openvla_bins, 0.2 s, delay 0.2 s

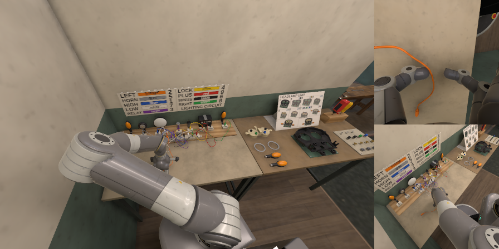R -151 313 898, -1 78 63, -2 63 -78, 27, tips 0 -26 157, 30 124 157, 0 24 160, -30 124 157. Base. Camera 889, 0 -71 -71

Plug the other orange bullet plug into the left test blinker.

128 111 111 128 128 128 50 128 128 128 128 128 128 128 128 128 128 128 128 128 128 128
